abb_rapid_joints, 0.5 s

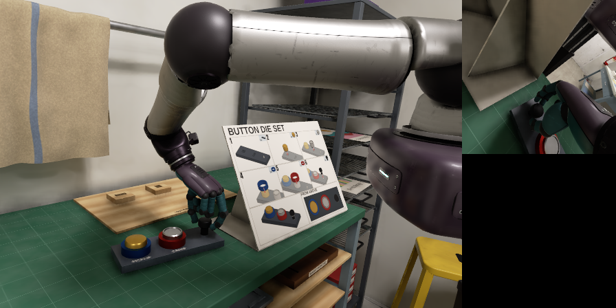R joints -19 91 -65 76 59 92 138, 457 -146 54, 0 1 -100, -99 15 0, 36, tips 15 22 124, 24 73 126, 6 72 125, -9 40 66, -22 39 59. Torso joints 862. Base. Camera 267 502 369, 21 -95 -22, -97 -23 7
MoveAbsJ [-18.9,91.2,-64.5,75.7,58.6,92.0,138.0], vmax, fine, tool0;
g_MoveTo 35.6;
Set_thumb [14.8,21.7,123.9];
Set_index [24.1,72.6,125.7];
Set_middle [6.2,72.1,125.5];
Set_ring [-9.4,40.2,65.5];
Set_little [-21.5,39.3,59.2];
Set_torso [862.0];
Set_base [0.0,0.0,0.0];

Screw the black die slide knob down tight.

MoveAbsJ [-37.8,91.8,-64.8,92.5,51.7,60.3,93.1], vmax, fine, tool0;
g_MoveTo 25.7;
Set_thumb [14.8,25.7,124.9];
Set_index [24.1,65.6,125.7];
Set_middle [6.2,66.1,125.5];
Set_ring [-9.4,40.2,65.1];
Set_little [-21.4,39.3,58.8];
Set_torso [866.8];
